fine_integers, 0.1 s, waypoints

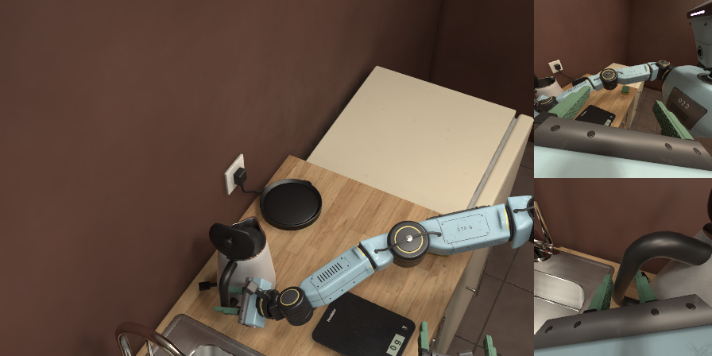R 780 -356 104, 75 -55 -37, -42 -82 38, 36. L 397 45 417, -37 -90 -25, -90 41 -16, 110. Camera 864 627 1619, -14 -66 -74, -97 25 -4
78007,-35647,10359,22054,-2295,12922,3649,39661,4519,41654,9372,-16878,9315,11000

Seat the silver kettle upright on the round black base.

77780,-35843,11309,22022,-2168,12771,2743,39664,4512,41653,9373,-16878,9314,11000
